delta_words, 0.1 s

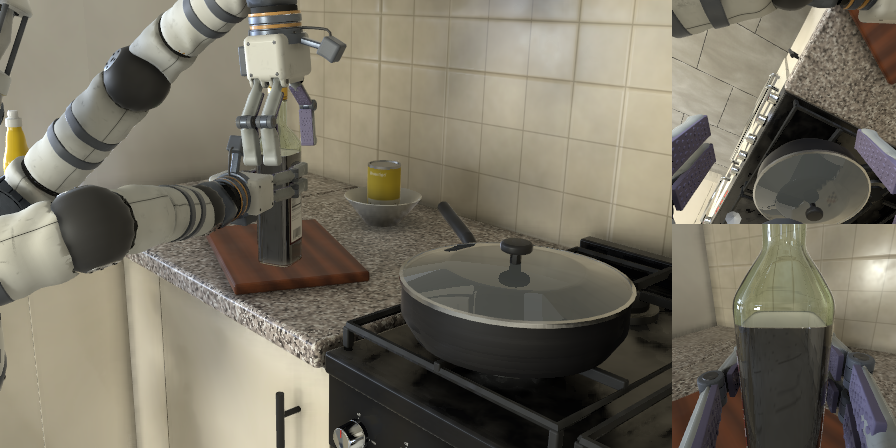R -88 286 1237, 41 0 91, 91 0 -41, 61. L -59 196 967, 8 100 -3, 38 -1 93, 120. Camera 449, 0 28 96, 100 -1 0

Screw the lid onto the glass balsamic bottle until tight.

R near 1 tipaway 0 close 10 L left 1 up 1 open 1
